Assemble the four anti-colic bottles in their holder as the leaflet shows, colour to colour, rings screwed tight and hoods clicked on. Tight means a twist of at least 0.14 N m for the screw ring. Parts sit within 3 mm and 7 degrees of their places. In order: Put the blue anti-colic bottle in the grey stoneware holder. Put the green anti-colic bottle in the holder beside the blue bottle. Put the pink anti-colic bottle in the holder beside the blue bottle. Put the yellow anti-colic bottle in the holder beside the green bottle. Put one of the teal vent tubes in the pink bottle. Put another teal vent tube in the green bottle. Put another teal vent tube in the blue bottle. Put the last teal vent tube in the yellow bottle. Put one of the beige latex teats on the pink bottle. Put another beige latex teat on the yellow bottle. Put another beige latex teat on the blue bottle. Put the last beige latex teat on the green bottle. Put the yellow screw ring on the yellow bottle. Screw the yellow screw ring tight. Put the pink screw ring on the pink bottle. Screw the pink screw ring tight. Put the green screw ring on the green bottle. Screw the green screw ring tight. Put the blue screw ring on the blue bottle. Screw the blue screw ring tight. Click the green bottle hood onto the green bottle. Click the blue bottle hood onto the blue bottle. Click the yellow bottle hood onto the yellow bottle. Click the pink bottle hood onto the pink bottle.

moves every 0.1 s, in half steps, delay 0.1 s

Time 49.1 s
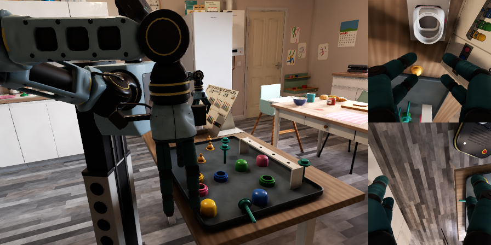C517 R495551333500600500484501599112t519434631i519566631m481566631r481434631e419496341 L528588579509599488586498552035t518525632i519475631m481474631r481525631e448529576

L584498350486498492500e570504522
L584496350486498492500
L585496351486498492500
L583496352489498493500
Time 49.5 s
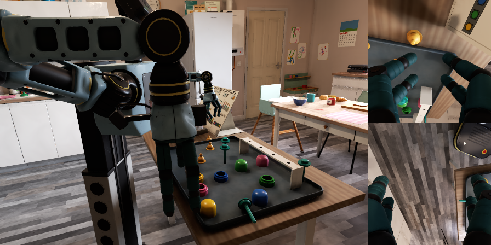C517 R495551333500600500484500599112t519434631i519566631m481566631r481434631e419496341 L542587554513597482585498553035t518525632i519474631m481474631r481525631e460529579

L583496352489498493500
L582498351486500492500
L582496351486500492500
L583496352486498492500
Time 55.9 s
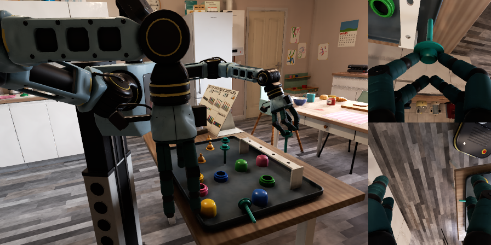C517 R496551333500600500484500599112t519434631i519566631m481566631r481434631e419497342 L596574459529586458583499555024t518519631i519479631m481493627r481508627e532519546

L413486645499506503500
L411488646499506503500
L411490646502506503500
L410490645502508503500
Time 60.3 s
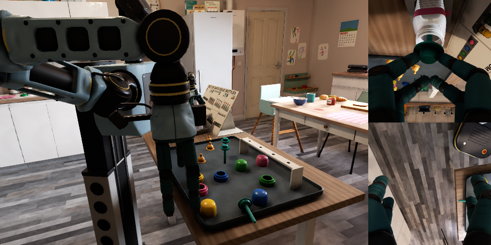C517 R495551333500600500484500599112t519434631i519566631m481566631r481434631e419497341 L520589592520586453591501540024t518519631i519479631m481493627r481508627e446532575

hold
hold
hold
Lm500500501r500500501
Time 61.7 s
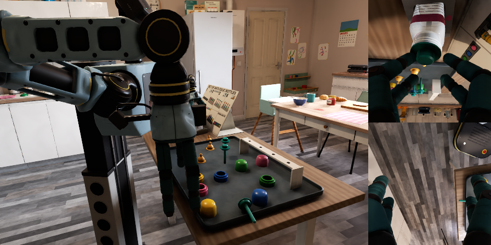C517 R495551333500600500484500599112t519434631i519566631m481566631r481434631e419497341 L520591592520586453591501541037t518526631i519473631m481475631r481525631e446532575

L510444473503508498500i500501500
L524448446508516493500i500502500e491496496
L542468409515532489500e494502497
L553486379522546482500e499506498
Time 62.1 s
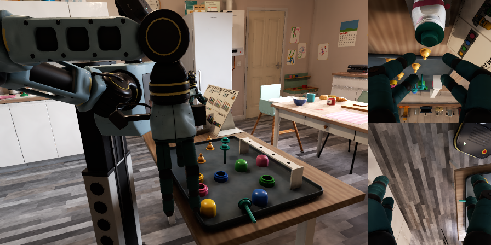C517 R495551333500600499484501599112t519434631i519566631m481566631r481434631e419497341 L522583587519587455593498536036t518525631i519473631m481475631r481525631e445530574

L558498357527562479500e509504504
L557504347532574475500e522498510
L551508341533584474500e540494516
L546508339534592475500e561494522
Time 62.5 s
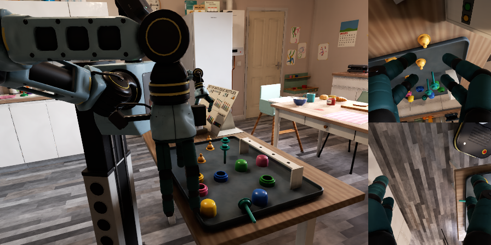C517 R495551333500600500484501599112t519434631i519566631m481566631r481434631e419497341 L531582564515592463599484500035t518525631i519474631m481475631r481525631e448530576

L540508338535600477500e581490527
L535508337536606479500e607486528
L528510333536610482500e634484524
L521510333533612485500
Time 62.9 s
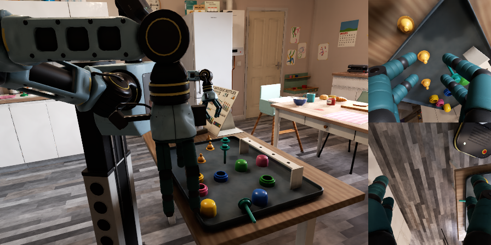C517 R495551333500600500484501599112t519434631i519566631m481566631r481434631e419497341 L537584538510597476580478445035t518525631i519474631m481475631r481525631e464528580

L514510332529610490500
L509510333527606494500
L502508332524600498500
L496510334521592500500
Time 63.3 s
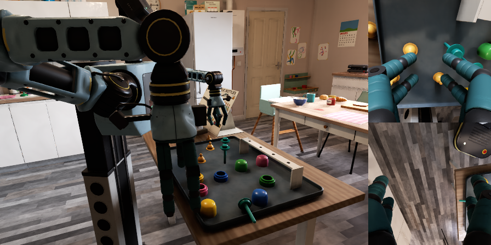C517 R496551333500600499484501599112t519434631i519566631m481566631r481434631e419496341 L540586512504599490532489406035t518525631i519474631m481475631r481525631e496525576

L491514341517580502500e681488393
L488522359513564502500e652494387
L488532400508544502500e601500411
L491540441503526501500e559506443
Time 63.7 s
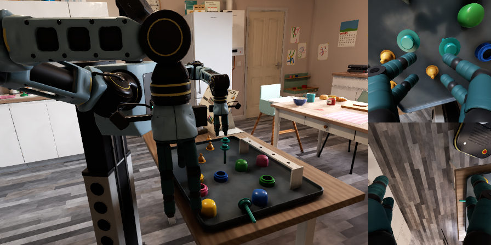C517 R496552333500600500484500599112t519434631i519566631m481566631r481434631e419496341 L539588487501600499490499401035t518525631i519474631m481475631r481525631e522524559

L493534476e523508473
L496520493e510504490
Le502502496
hold
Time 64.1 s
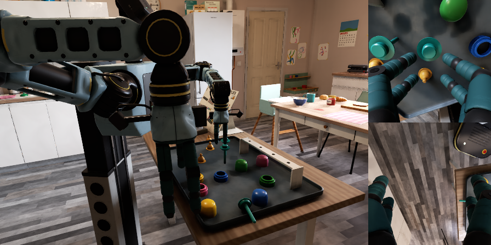C517 R496551333500600500484500599112t519434631i519566631m481566631r481434631e419497341 L538593482500600500482500402035t518525631i519474631m481475631r481525631e525525556

L500500500500500500500
hold
hold
L498514504
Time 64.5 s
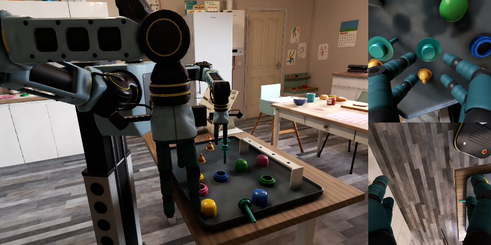C517 R496552333500600500484500599112t519434631i519566631m481566631r481434631e419497341 L538594482500600500482500402035t518525631i519474631m481475631r481525631e525525556

L496528505
L496536505
L498532504
L498520504
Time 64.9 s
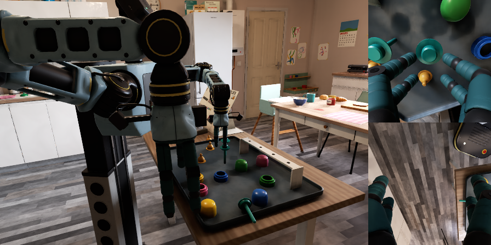C517 R496551333500600500484500599112t519434631i519566631m481566631r481434631e419497341 L537598482500600500482500402035t518525631i519474631m481475631r481525631e525527556

L497510502
hold
Lt500495500i500506500m500505500r500495500
Lt500490500i500510500m500510500
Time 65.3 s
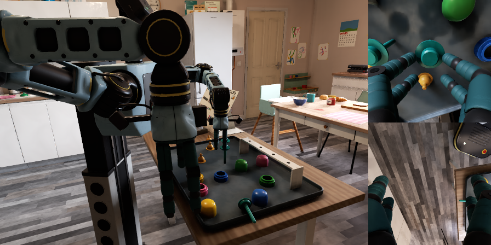C517 R496551333500600500484500599112t519434631i519566631m481566631r481434631e419497341 L537600482500600500482500402035t518525631i519474631m481475631r481525631e525527556

Lt500496500i500505500m500506500
Lt500496500i500505500m500504500r500495500
Lt500501500i500500499m500503500r500495500
hold
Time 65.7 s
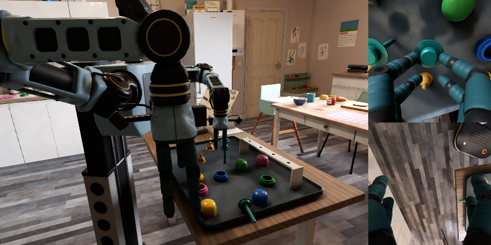C517 R496551333500600500484500599112t519434631i519566631m481566631r481434631e419497341 L537600482500600500482500402025t518520631i519479631m481482631r481519631e525527556

Lt500497499i500506498m500504499r500497499
Lt500492498i500511497m500508497r500493497
Lt500491497i500513496m500509496r500491496
hold
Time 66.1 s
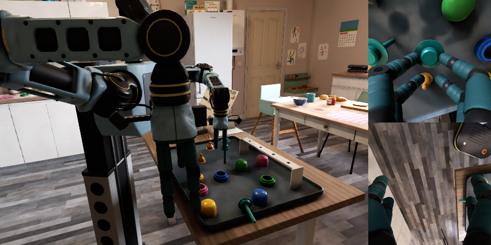C517 R496551333500600500484500599112t519434631i519566631m481566631r481434631e419497341 L537600482500600500482500402024t518520631i519479631m481488629r481514629e525527556

hold
Lm500502500r500499500
hold
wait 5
L498474504
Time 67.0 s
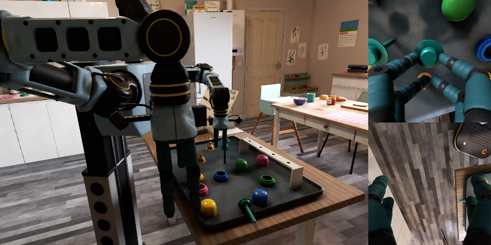C517 R496551333500600500484500599112t519434631i519566631m481566631r481434631e419497341 L537600482500600500482500402024t518519631i519479631m481493628r481509628e525527556

L498442504500496500500
L498402513500486500500
L497376527500474500500
L494372561500462500500
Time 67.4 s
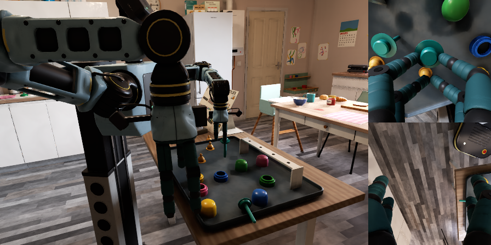C517 R496552333500600500484500599112t519434631i519566631m481566631r481434631e419497341 L537587484501600500488500401024t518519631i519479631m481493628r481509628e523523559

L490386598500454500500
L487414633501446502500
L484438655501440502500
L478462665501436502500
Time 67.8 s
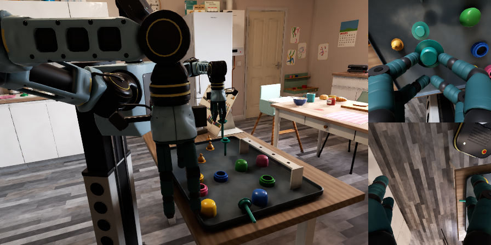C517 R496551333500600500484500599112t519434631i519566631m481566631r481434631e419497341 L536571502501600499516499401024t518519631i519479631m481493628r481509628e505521572

L474476670501432502500
L469486670504428502500
L467488670504426502500e341542516
L462492670504424502500
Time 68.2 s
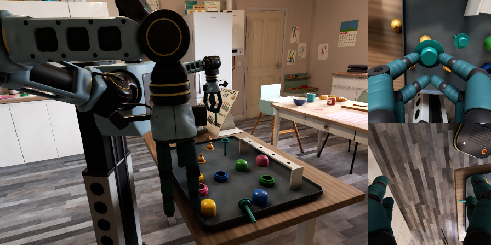C517 R496551333500600500484500599112t519434631i519566631m481566631r481434631e419497341 L533567529501600499552499415024t518519631i519479631m481493628r481509628e477526580

L459494669501424502500e361520488
L454496668501422502500e372486479
L451492670504422502500e385464477
L448490669505422501500
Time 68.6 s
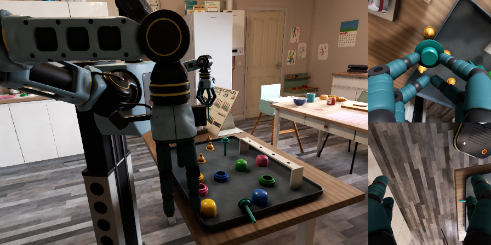C517 R495551333500600500484500599112t519434631i519566631m481566631r481434631e419496341 L527566556500600498583499445024t518519631i519479631m481493628r481509628e455527578

L447490667505424501500e421460472
L443490665504426500500
L439490665503428501500
L436492664503430501500
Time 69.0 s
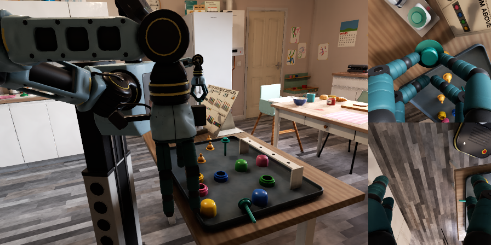C517 R495551333500600500484500599112t519434631i519566631m481566631r481434631e419496341 L518565583501600499599499483024t518519631i519479631m481493628r481509628e443522574

L432492662503432501500e483490491
L429492661504436502500e496492498
L425494657504442502500e506496503
L426502647504448502500
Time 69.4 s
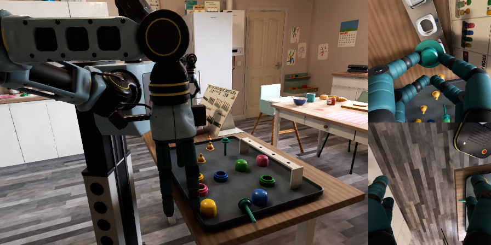C517 R495551333500600500484500599112t519434631i519566631m481566631r481434631e419497341 L508564610500600499598500519024t518519631i519479631m481493628r481509628e442521573

L431516632503456501500
L448534597504468500500
L465544560505480501500
L482536529
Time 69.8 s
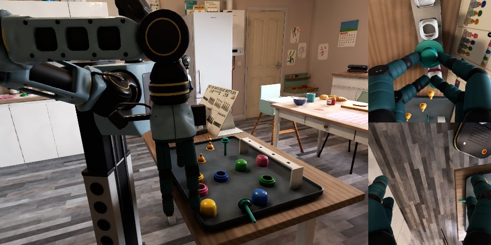C517 R495551334500600500484500599112t519434631i519566631m481566631r481434631e419497341 L499568627500600499592500539024t518519631i519479631m481493628r481509628e445521575

hold
L497508502
hold
hold
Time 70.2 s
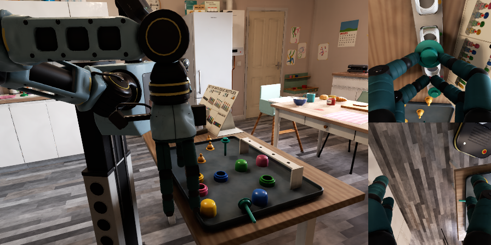C517 R495551333500600500484500599112t519434631i519566631m481566631r481434631e419497341 L498571629500600501591500540024t518519631i519479631m481493628r481509628e444521575

hold
hold
hold
L501498497
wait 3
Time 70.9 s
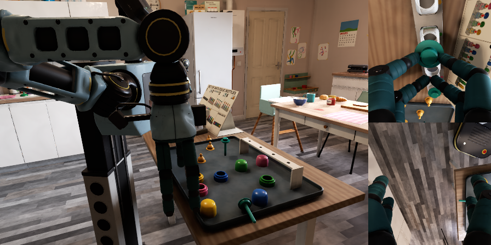C517 R495551333500600500484500599112t519434631i519566631m481566631r481434631e419497341 L498571629500600501591500540024t518519631i519479631m481493628r481509628e444521574

L502522499497500499500
L502546499
L502574499e501524502
L502588499e499528503
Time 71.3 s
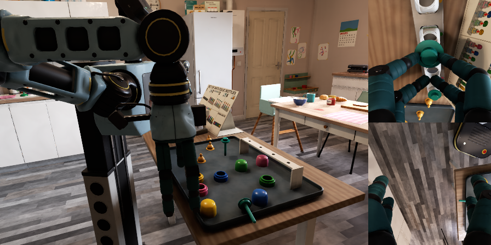C517 R495551333500600500484500599112t519434631i519566631m481566631r481434631e419497341 L498577629500600500591500540024t518519631i519479631m481493628r481509628e445523575

L501586497e502526499
L499574498e499520498
L499556498e503516501
L499542498
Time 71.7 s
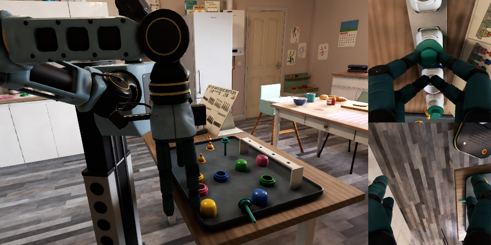C517 R495551333500600500484500599112t519434631i519566631m481566631r481434631e419497341 L498590629500600499591500540024t518519631i519479631m481493628r481509628e445527575

L501524497
hold
hold
hold
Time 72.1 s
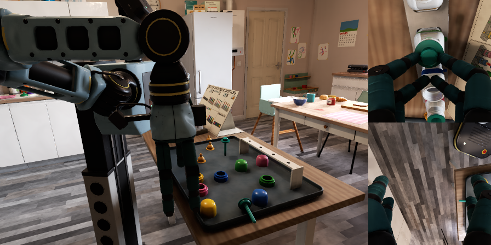C517 R495551333500600500484500599112t519434631i519566631m481566631r481434631e419496341 L499593628500600500591500540024t518519631i519479631m481493628r481509628e445527575

L500500500
Lt501495498i500509497m500495501r500504501
Lt501502500i500501500m500487503r500511503
Lt500506500i500496500m500483503r500516503
Li500495500m500485502
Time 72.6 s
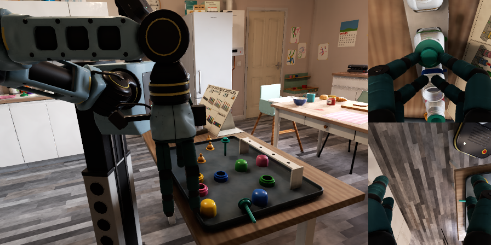C517 R495551333500600500484500599112t519434631i519566631m481566631r481434631e419496341 L499593628500600500591500540025t519520631i519479631m481486629r481515629e445527575

Lt500505500i500494500m500491501
Li500495500
Lt500501500
L499496498i500497500
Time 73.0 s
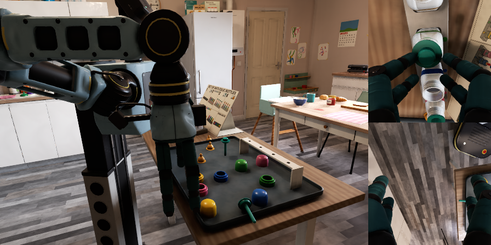C517 R495551333500600500484500599112t519434631i519566631m481566631r481434631e419496341 L499593628500600500591500540036t519526631i519474631m481475631r481525631e445527575

L499474498i500499500
L503450494r500501500
L515430470499508498500i500501500
L532424440499518498500i500502500e480486493
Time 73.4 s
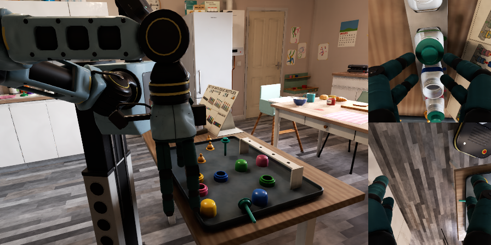C517 R495551334500600499484501599112t519434631i519566631m481566631r481434631e419496341 L499588628500600500592500540038t518526631i519472631m481475631r481525631e444525574

L549434405499530498500
L563450378499538498500
L569464360498544497500
L571472352497548495500e494502497
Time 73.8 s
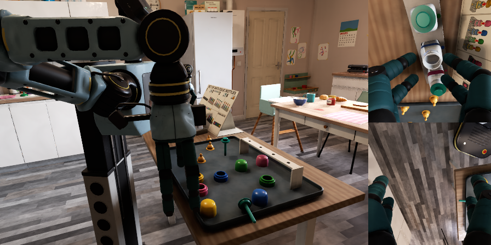C517 R495551333500600499484501599112t519434631i519566631m481566631r481434631e419497341 L507578613501600500597499525036t518526631i519474631m481475631r481526631e441523573

L568476347495552496500e504508502
L567476345497554495500e514510508
L564476343497558495500e524506514
L561476342497560495500e533506518
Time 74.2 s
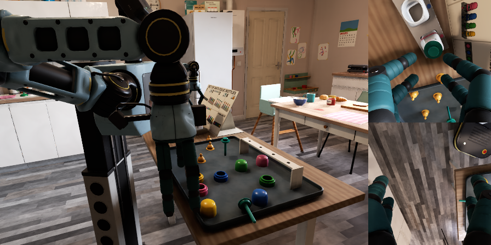C517 R495551333500600499484501599112t519434631i519566631m481566631r481434631e419496341 L518574588504600499600496496036t518526631i519474631m481475631r481526631e442524573

L558476341497564495500
L555478341498566492500
L553478340498568492500
L548478340499570491500e589502527
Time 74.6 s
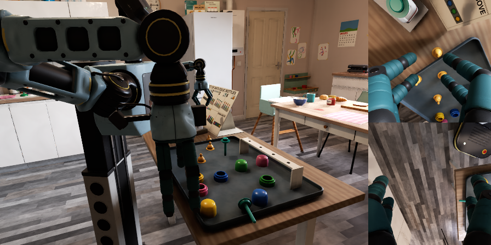C517 R495551333500600500484501599112t519434631i519566631m481566631r481434631e419497341 L528570563506600498592493461036t518526631i519474631m481475631r481526631e451524577

L545476338499572491500e606504524
L542476337501574490500
L539476336501574490500
L536478336503576489500
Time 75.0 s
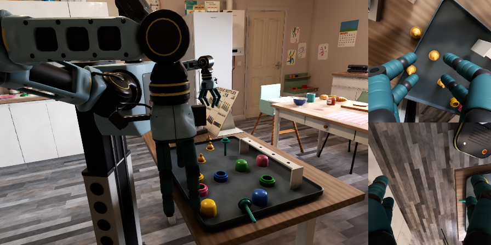C517 R495551333500600499484501599112t519434631i519566631m481566631r481434631e419497341 L535566536510599496569491428036t518526631i519474631m481475631r481526631e470524580

L534478335503576489500
L531476334503578489500
L525476333504578491500
L523476332506578490500e672486421
